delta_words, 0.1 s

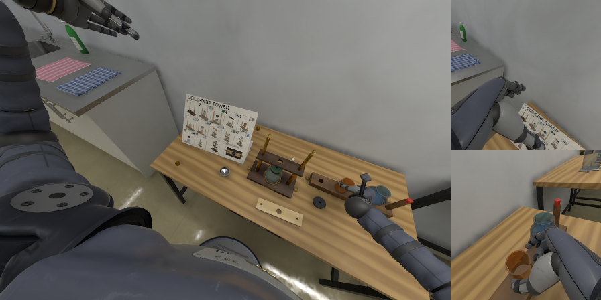R 573 649 281, 10 69 71, 99 0 -15, 43, tips 15 7 124, 15 87 126, 6 44 74, -10 41 66, -21 39 60. L -243 119 476, 67 64 38, 49 0 -87, 96, tips 15 12 123, 21 -106 124, 4 -106 125, -13 -107 122, -28 -104 102. Base. Camera 1453, 0 80 60, 100 0 0

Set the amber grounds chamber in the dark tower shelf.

R right 1 down 8 away 8 tipaway 0 close 5t500504500i500496500m500500499r500500500l500500500 L right 0 B500500500
